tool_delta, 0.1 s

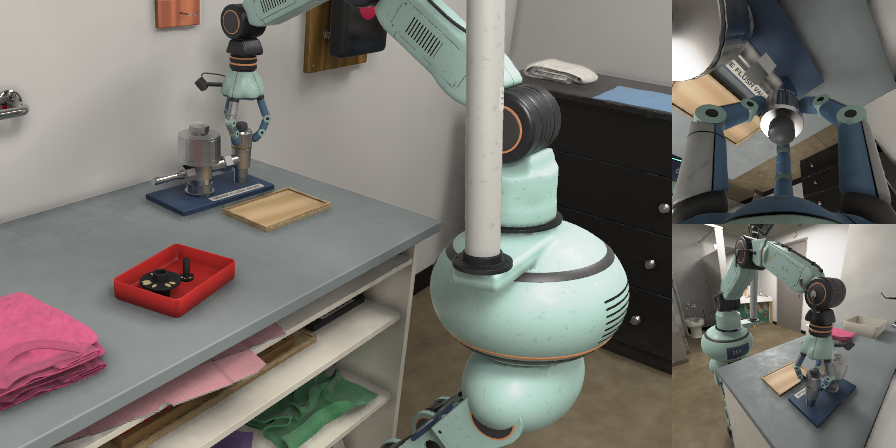R -180 486 1616, 0 100 -1, 34 1 94, 41, tips 0 -31 146, 24 13 145, -24 13 145. Base. Camera 607, 3 39 92, 100 -7 0

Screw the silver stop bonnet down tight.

R499500499500500555485t500514495i486492493m515491493 B500500500
